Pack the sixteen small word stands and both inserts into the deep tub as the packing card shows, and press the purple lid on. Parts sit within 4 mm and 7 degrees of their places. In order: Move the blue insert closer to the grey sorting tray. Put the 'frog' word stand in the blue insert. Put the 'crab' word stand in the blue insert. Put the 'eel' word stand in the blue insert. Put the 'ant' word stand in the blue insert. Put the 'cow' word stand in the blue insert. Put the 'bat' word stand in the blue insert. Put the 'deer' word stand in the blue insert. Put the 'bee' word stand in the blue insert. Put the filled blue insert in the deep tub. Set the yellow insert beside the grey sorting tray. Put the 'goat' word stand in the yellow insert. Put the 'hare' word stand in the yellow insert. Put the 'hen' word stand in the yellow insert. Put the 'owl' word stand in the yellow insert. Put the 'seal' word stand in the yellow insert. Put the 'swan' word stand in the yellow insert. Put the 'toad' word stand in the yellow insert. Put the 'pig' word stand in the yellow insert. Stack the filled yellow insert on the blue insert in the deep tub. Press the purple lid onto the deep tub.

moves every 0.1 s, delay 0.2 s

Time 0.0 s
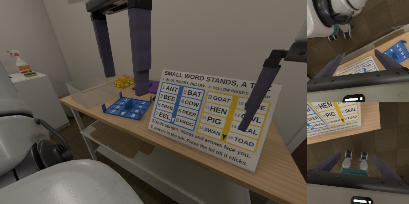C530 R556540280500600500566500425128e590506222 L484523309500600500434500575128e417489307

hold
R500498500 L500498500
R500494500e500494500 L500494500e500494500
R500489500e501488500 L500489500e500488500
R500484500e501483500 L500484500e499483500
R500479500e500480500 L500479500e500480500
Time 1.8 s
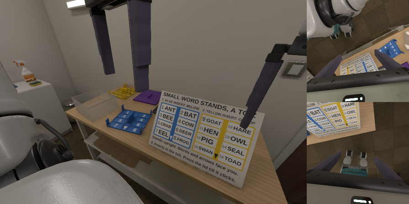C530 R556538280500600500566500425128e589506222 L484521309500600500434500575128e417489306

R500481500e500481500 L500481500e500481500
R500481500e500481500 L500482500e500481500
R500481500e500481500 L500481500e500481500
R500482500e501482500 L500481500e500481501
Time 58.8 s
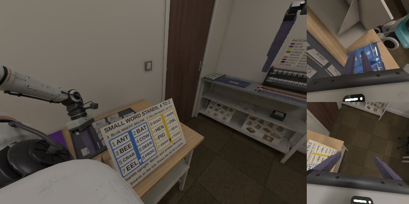C530 R589520316526591531576500435128e570495229 L433617335532589467511463408024e395509302

hold
hold
hold
L495502512502498502500
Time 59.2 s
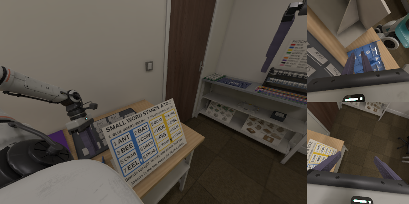C530 R588520317527591531576500435128e570495230 L432617336532589468511463408024e396509302

L489505526505495504500
L484507537507492505500
L480508546509491506500
L477509549510490506500
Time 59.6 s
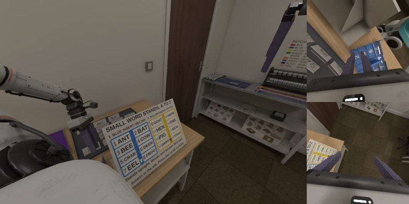C530 R588520317527591531576500435128e570495230 L430618341531591472515466407024e396509303

L477509550510490506500
L478509550510490506500
L478508550511490505500
L477508550512489505500
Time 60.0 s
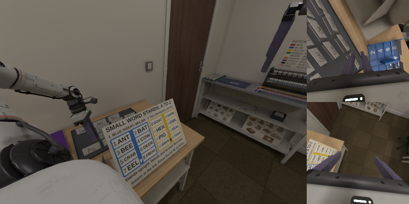C530 R588520317527591531576500435128e570495230 L419623365524597491533483407024e398515311

L477508550511489505500
L478508551511489504500
L478507551512490504500
L478506549512490503500
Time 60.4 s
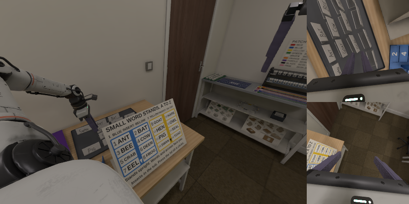C530 R588520317527591531576500435128e570495230 L409626387518598510549500413024e400522317

L479506546511490502500
L484505536509492502500
L490504524506495502500
L495501512504498501500
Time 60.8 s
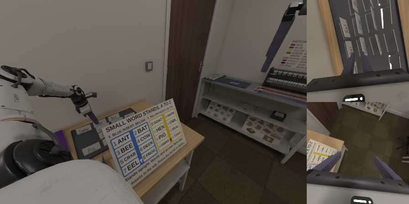C530 R588520317527591531576500435128e570495230 L401629406512596526560514421024e402530322

hold
hold
hold
L500507503
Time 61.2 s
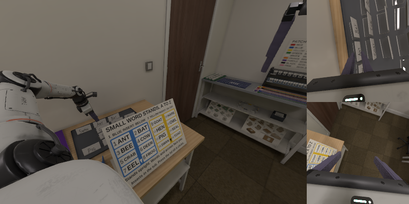C530 R588520317527591531576500435128e570495230 L398629412510594532563519425024e403533324

L501515505
L502522507
L502524509
L502520507500500501500
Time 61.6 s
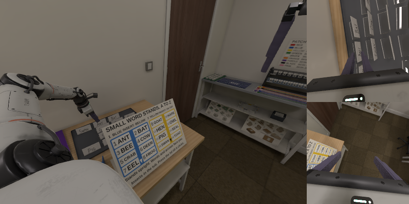C530 R588520317527591531576500435128e570495230 L398634413510594532563519425024e404538326

L502513504
L500506502
hold
hold
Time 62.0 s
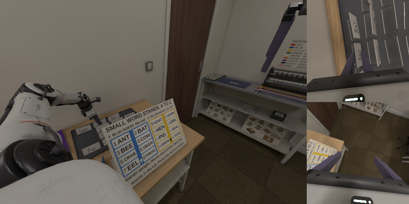C530 R588520317527591531576500435128e570495230 L399641416509594532563519425024e407544329

L500500500500500500476
hold
hold
hold
hold
